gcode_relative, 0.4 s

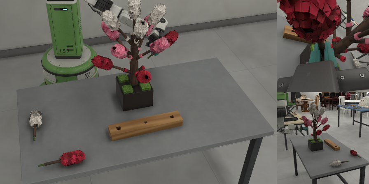R 556 576 941, 98 -13 -16, 2 -70 71, 12. Base. Camera 2178 473 2005, -77 1 -63, 0 100 1

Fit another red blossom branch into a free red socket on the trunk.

G91 G1 X54.5 Y-3.6 Z-1.2 A-9.7 B-3.3 C4.3 S6.6
